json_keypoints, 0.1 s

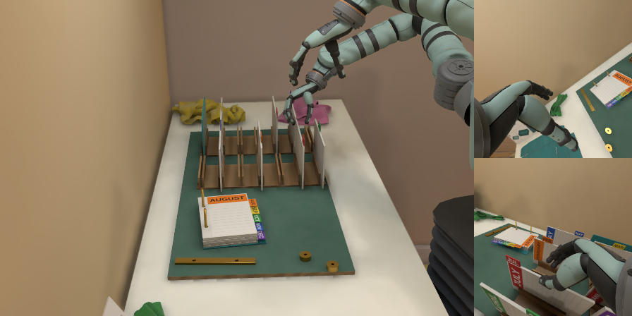R 381 -497 182, 13 56 -82, 98 -21 0, 24, tips 13 21 105, 21 58 105, 6 57 105. L 484 -98 444, 0 0 -100, -100 0 0, 81, tips 13 10 103, 18 -89 104, 3 -90 105. Base. Camera 875 928 800, -19 -88 -44, -97 23 -3
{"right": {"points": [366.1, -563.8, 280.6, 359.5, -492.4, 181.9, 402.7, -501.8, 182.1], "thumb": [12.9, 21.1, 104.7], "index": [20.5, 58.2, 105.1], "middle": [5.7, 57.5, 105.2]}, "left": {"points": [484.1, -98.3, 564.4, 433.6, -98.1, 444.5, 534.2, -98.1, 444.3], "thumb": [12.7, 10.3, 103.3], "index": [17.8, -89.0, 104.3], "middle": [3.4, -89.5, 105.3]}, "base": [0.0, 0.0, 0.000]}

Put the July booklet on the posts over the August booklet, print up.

{"right": {"points": [365.9, -563.1, 263.6, 364.0, -492.7, 164.9, 397.6, -500.0, 165.0], "thumb": [12.9, 27.0, 104.7], "index": [19.5, 54.2, 105.1], "middle": [5.7, 52.5, 105.2]}, "left": {"points": [484.3, -98.3, 564.3, 433.7, -98.1, 444.4, 534.3, -98.1, 444.2]}}
